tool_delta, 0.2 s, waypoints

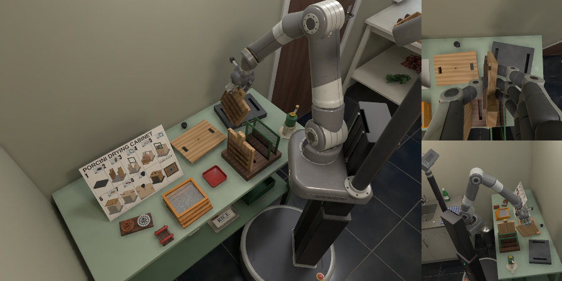R 111 1038 1186, -20 93 30, 84 1 54, 10, tips 0 -18 175, 30 16 178, 0 15 178, -30 15 178. Base. Camera 1357, -1 77 64, 100 1 0

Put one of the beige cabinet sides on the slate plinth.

R521544513497499502490t500534481i500482493m500482493r500482493 B500500500
